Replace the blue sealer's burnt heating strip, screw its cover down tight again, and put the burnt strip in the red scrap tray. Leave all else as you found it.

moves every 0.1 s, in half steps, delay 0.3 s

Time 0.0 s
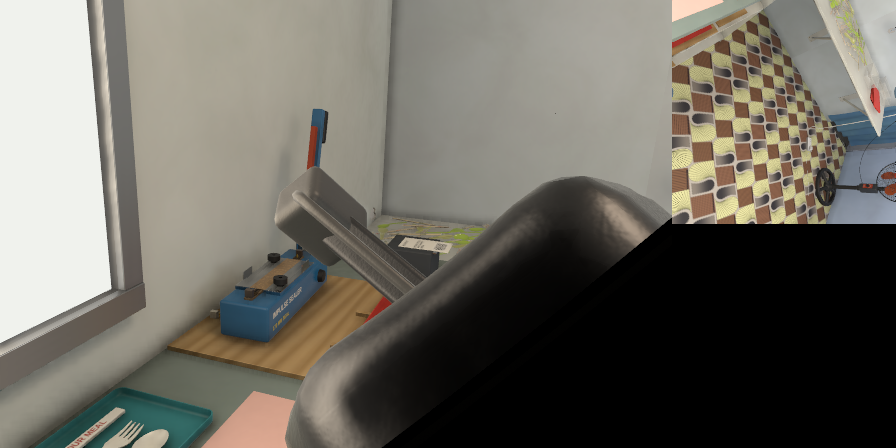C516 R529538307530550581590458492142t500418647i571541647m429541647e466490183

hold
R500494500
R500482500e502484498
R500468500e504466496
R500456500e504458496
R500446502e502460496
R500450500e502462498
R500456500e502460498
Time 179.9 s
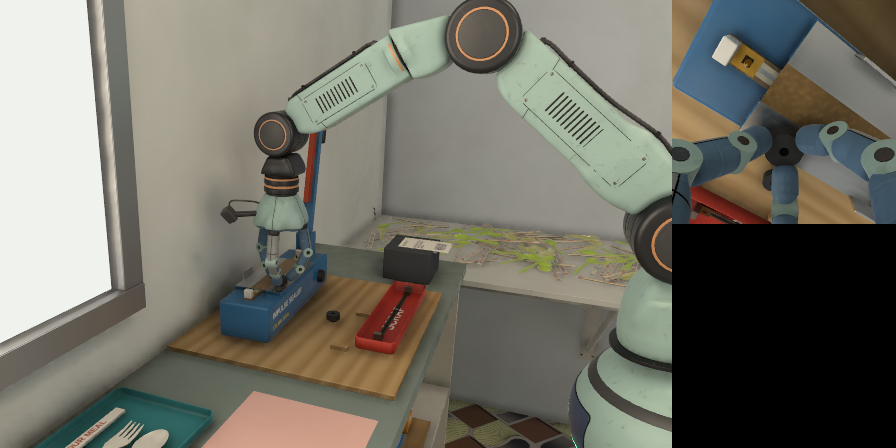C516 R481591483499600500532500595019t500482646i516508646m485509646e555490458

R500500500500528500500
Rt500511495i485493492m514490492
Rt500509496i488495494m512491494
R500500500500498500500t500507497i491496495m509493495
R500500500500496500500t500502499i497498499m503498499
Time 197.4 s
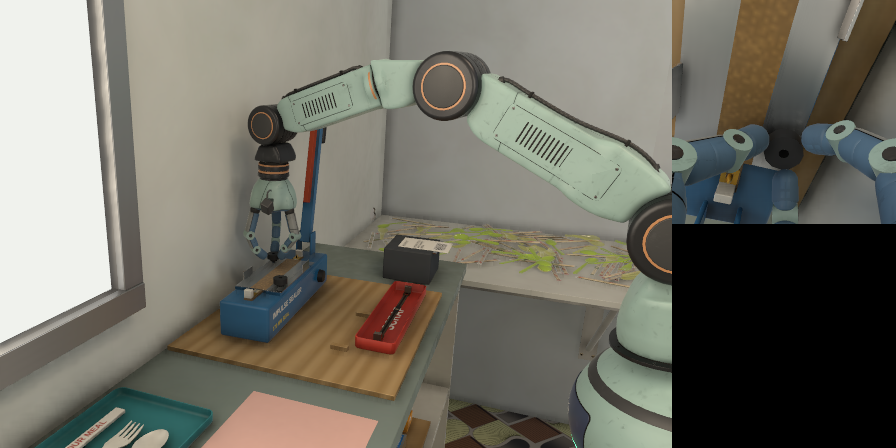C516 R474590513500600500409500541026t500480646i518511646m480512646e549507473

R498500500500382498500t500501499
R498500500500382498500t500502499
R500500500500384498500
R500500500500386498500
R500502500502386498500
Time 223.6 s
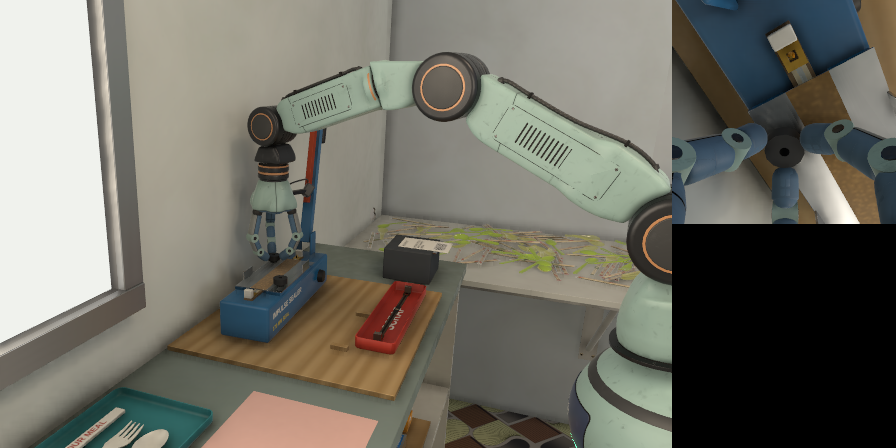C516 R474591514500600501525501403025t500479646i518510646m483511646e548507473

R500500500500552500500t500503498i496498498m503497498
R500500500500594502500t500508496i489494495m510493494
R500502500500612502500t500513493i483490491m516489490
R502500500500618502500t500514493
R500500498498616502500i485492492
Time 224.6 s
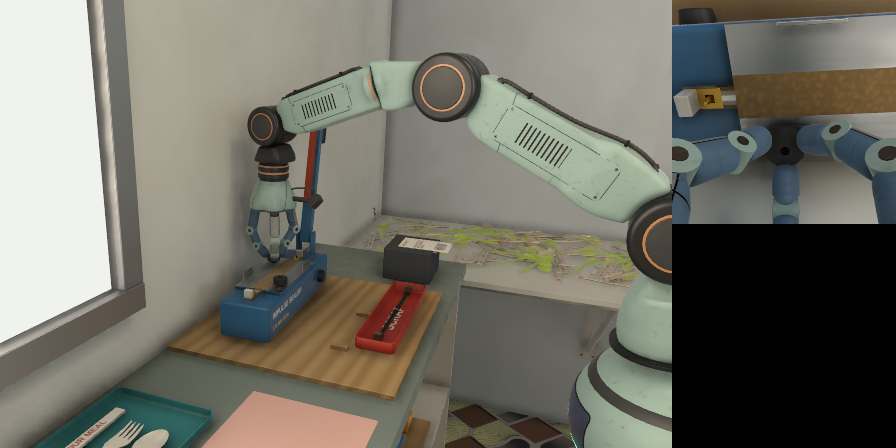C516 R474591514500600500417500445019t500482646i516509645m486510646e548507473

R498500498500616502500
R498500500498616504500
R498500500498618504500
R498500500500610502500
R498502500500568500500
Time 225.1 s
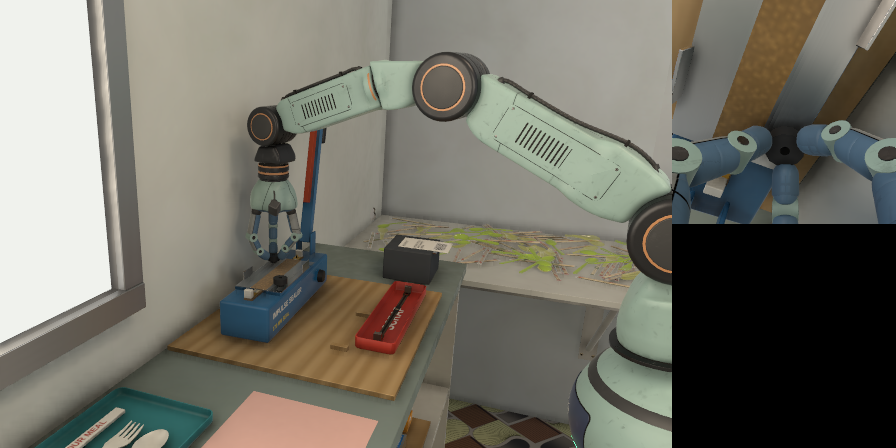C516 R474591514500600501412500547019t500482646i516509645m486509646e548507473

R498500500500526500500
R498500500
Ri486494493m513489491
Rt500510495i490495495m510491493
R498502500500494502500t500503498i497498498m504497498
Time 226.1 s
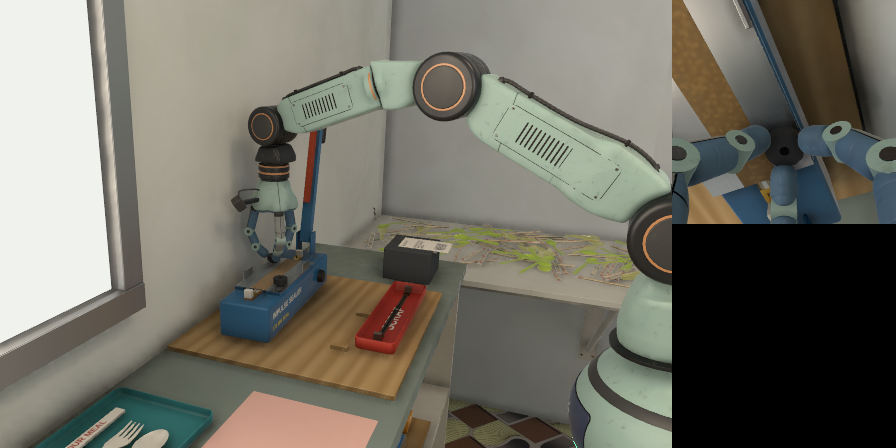C516 R475591514500600500463500593021t500481646i517510645m484509646e548507473

R500500500500384498500
R500500500502386498500
R500500500500386498500
R500500500500384498500
R500500502500384498500
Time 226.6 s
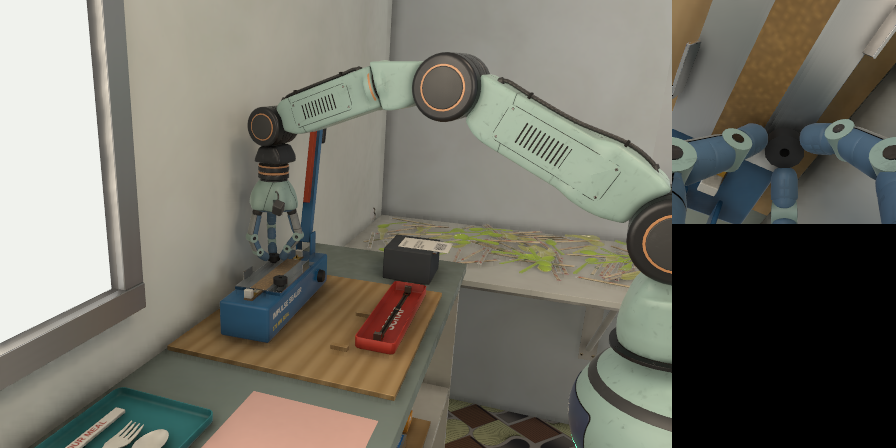C516 R474591514500600500402500520025t500479646i518510645m483510646e548507473

R500500500500384498500
R500500500500382498500
R500500500500384498500
R500500500502386498500
R500500500502390498500
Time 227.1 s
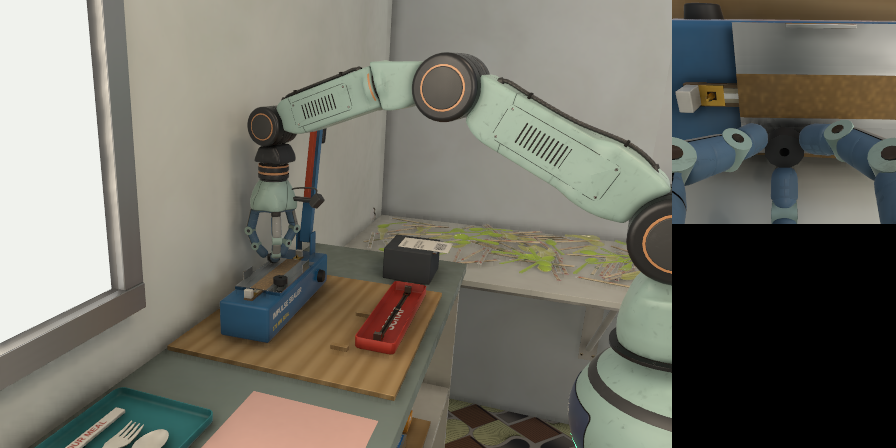C516 R474591514500600500435500424024t500479646i517510645m483510646e548507473

R500500500500430500500
hold
R500500500500496500500
hold
R500500500
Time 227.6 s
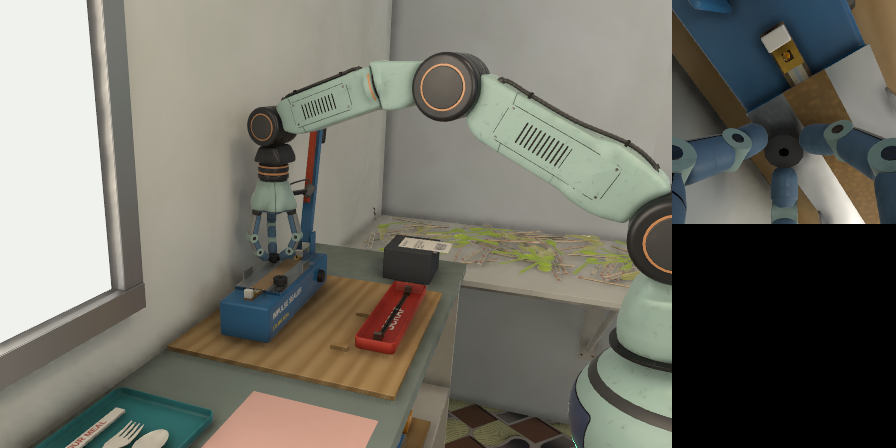C516 R474591514500600501523501403024t500479646i517510645m483510646e548507473

R500500500500502500500t500504500i498499501m503498501
R500500500500504500500
R500500500500514500500t500502500i497499501m500499500
R500500500500554500500t500503499i497498499m504497498
R500500500500594502500t500508496i490495494m510493494
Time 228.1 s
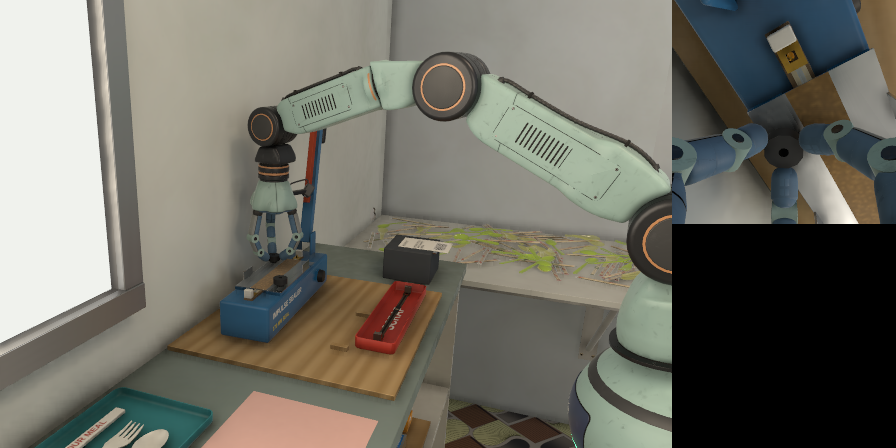C516 R474591514500600501525501403024t500480646i517510646m483510646e548507473

R500502500500612502500t500513493i484491490m517490490
R500500500500616502500t500513493i484492490
R500500500500618502500m516490491
R500500500500616502500t500512495i485492492
R500500500498616502500
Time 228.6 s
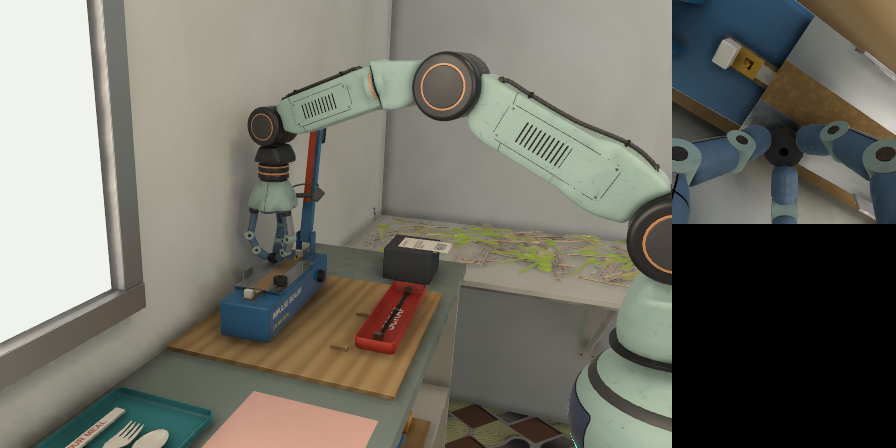C516 R474591514500600501467501406019t500482646i516508645m485509646e548507473

R500502500498616502500t500511495
R500502500500618502500
R500502500500614502500
R500500500500614502500
R500500500500616502500
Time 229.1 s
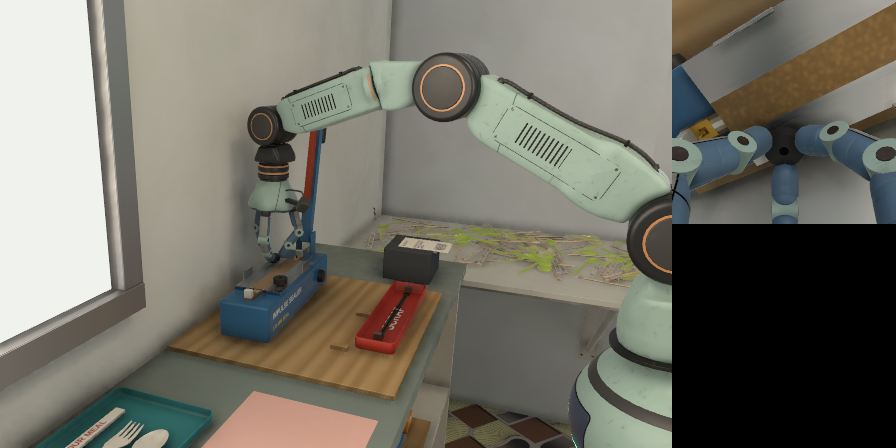C516 R474591514500600500401500486019t500482646i516508645m486509646e548507473

R500502500500614502500i485493492m514490492
R500502500500608502500t500507497i490497496m508493496
R500502500500568502500t500503498i495500498m503496498
hold
hold
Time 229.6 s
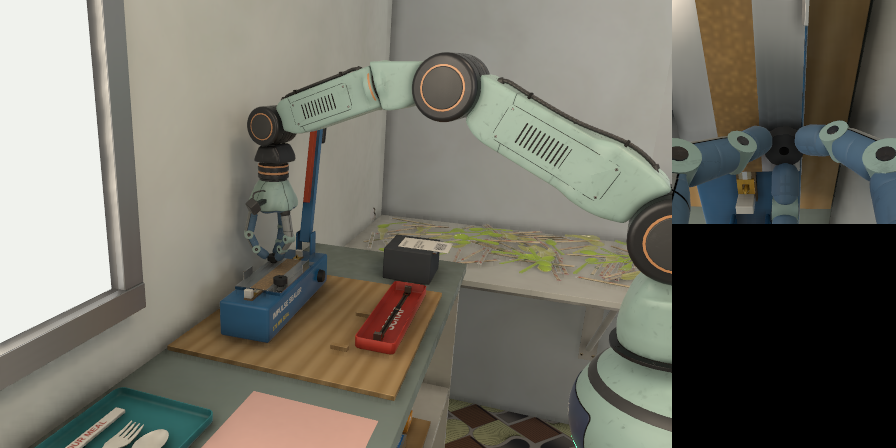C516 R474591514500600501440500580018t500483646i516508645m486509645e548507473

R500500500500500500500t500505499i493497497m506495497
Rt500506498i492496496m508494496
Rt500505498i493497497m506495497
R500500500500496500500t500501499i498499499m502498499
R500502500500484500500t500499500i501501500m499501500
R500502500500446500500t500498500i502501500m498501500
R500500500500408498500
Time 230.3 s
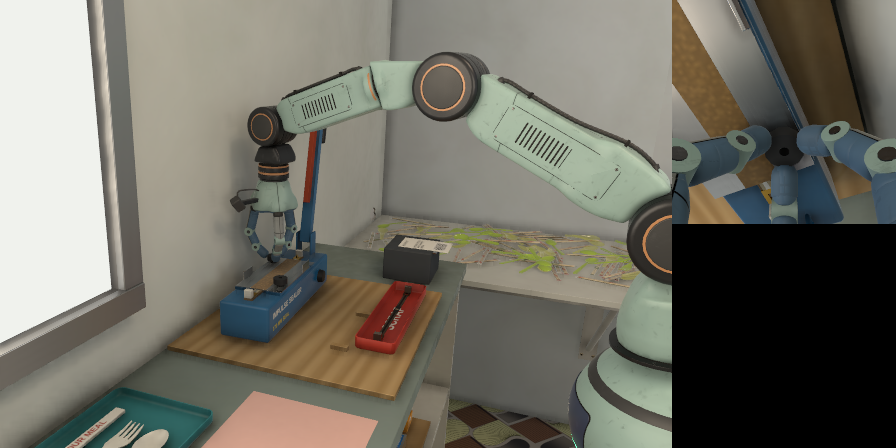C516 R474591514500600501467499594020t500482646i516509645m485509646e548507473

R500500502500388498500
R500500500500384498500
R500500500500386498500t500499500m499501500
R500500500500386498500
R500500500500384498500
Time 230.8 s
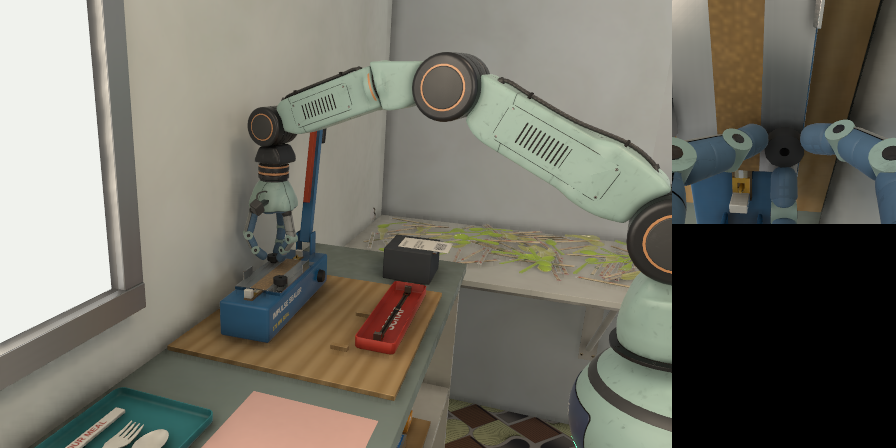C516 R474591514500600501420500559025t500480646i518510646m482510646e548507473

R500500500502384498500t500499500i501501500m499500500
R500500500502384498500
R500500500500384498500i501501501
R500500500500384498500t500499501
R500500500500384498500
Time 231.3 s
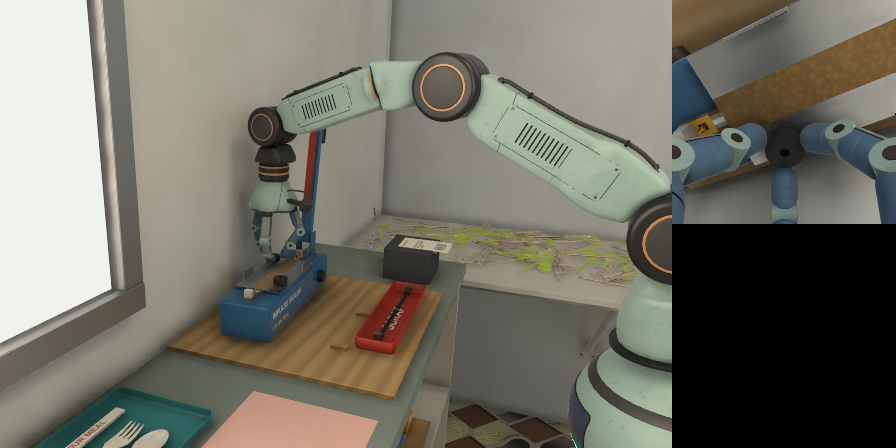C516 R474591514500600501409500458026t500479646i518510646m481511646e548507473

R500500500500386498500
R500500500500392498500
R500500500500430498500
R500500500500476500500
hold
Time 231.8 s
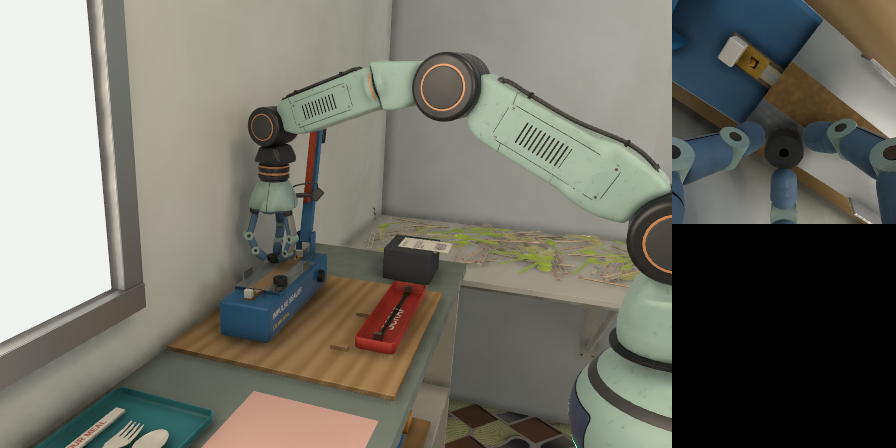C516 R474591514500600500494500400028t500477647i519511647m481511646e548507473

hold
R500500500500504500500t500506500i496498500m503498501
R500500500500514500500
R500500500500544500500t500506500i496497500m504498500
R500500500500574502500t500501500i496497500m500500499
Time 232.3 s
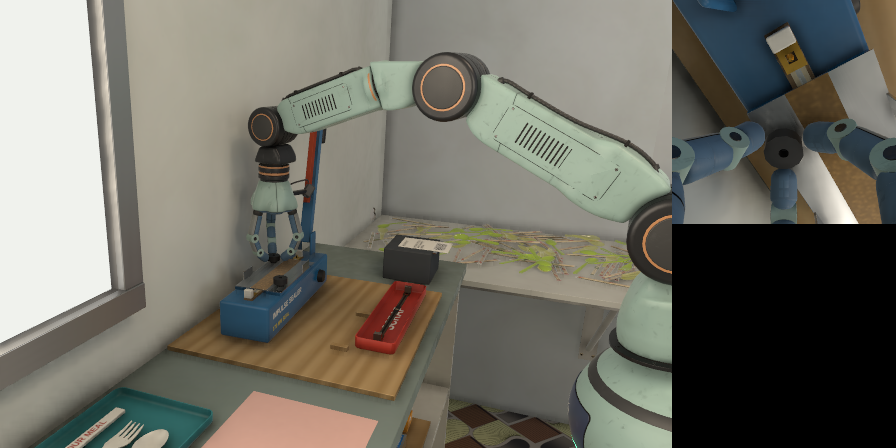C516 R474591514500600500525500403028t500477647i519511647m481511646e548507473

R500500500500588502500t500508496i491495495m509494495
R500500500500592502500t500515492i482491490m518488490
R498500500500592500500t500521488i476487483m525484484
R498500500500588500500t500520490i476488485
R498500500500580502500t500517491i478491487m521486487
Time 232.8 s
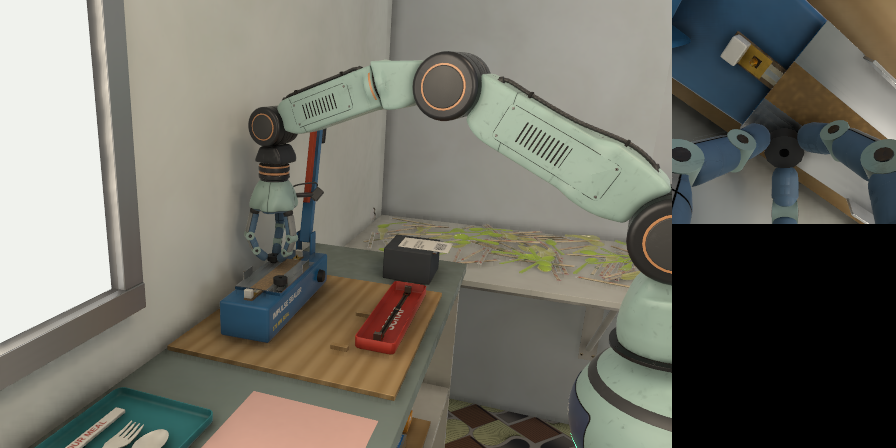C516 R475591514500600500477500403022t500481647i517509647m483511647e549507473

R500500500500566502500t500519490i474492485m521484485
R500500500500560502500m521484486
R498500500500558502500t500516492i476494487m518485488
R498500500500558500500t500514493i479496489m515486490
R500506500498560500500t500508496i485494492m513492492
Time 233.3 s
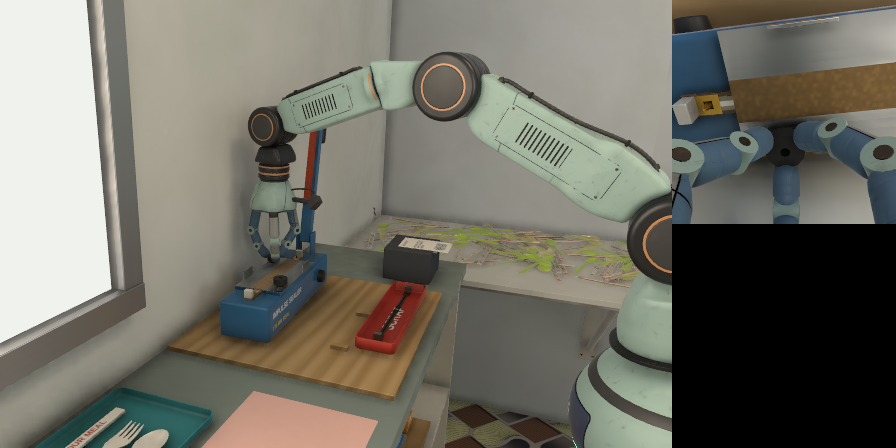C516 R475591514500600501416500446019t500483646i517506646m485510646e548507473

R500508500498560500500t500509496m514492492
R500508500500560500500t500510495i484493491m515491491
R500508500500560500500i483493490m516490490
R500508500500558502500t500511494i481492489m516490489
R500508500500542502500t500512493i480492488m517489488
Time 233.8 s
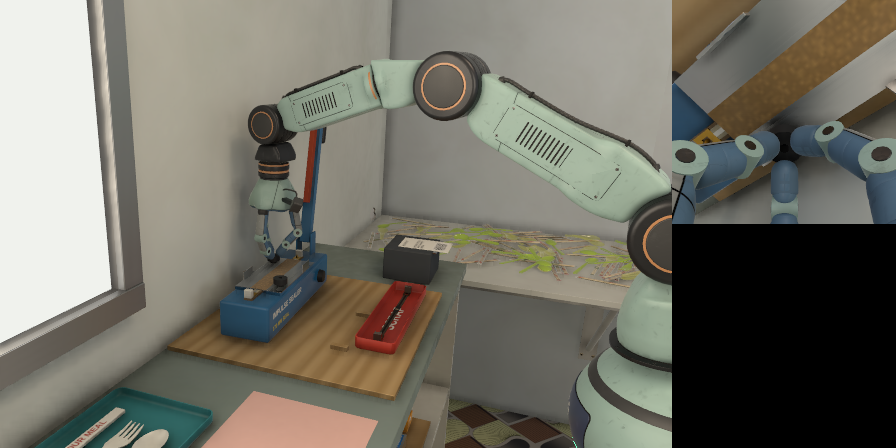C516 R474590514500600501400500498011t500488644i514505645m488508645e548507473

R500508498500528500500t500513493i478492488m518488488
R498500500500492500500i477491487m518487487
hold
hold
hold
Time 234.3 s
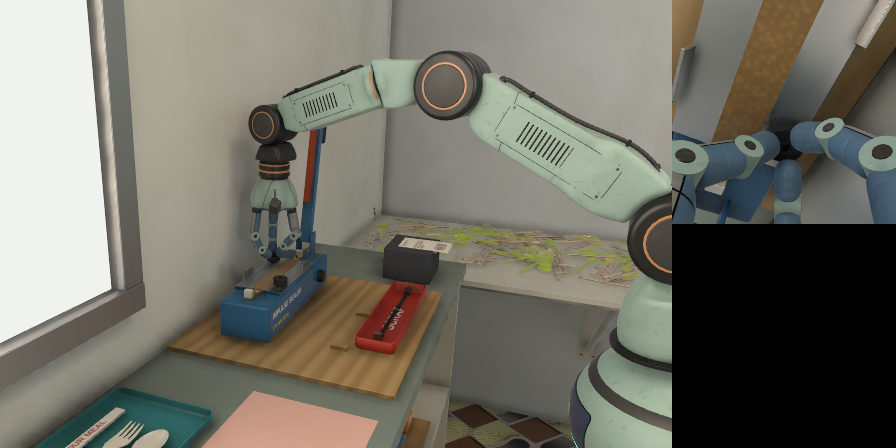C516 R475590514500600501408499540012t500488644i516504645m490510645e549507473

hold
Rt500512493i480493488m517489488
Rt500498499i494500496m503497496
Rt500478502i514512501m483508501
Rt500469503i524518502m473514502
Rt500468502i525517502m473515502
Rt500484500m484509500
Rt500495500i506504500m494504500
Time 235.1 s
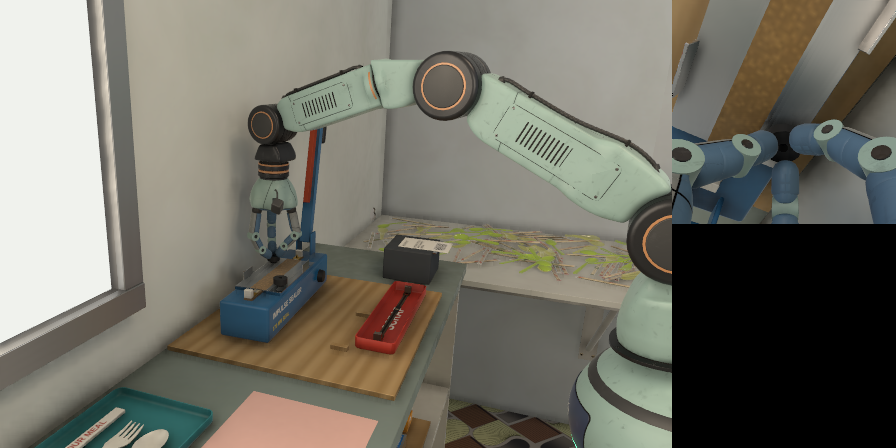C516 R474590514500600501405499532016t500484644i515506644m487508644e549507473

hold
Rt500501500
R500496500
R500486500
R502464500
R512440495502500502500
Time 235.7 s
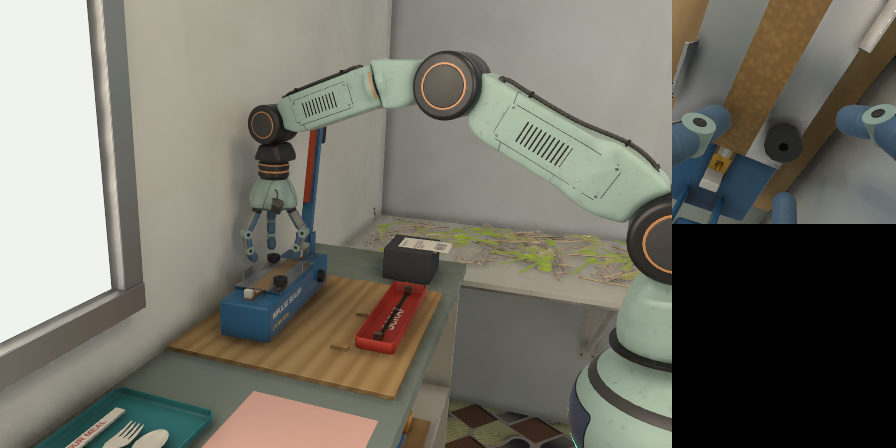C516 R474590514499600501405499532074t500454647i539523647m461523647e549507473

R533422484504500508500
R558416473507500514500
R582426462511500521500
R594440457513500523500
R596452457513500523500
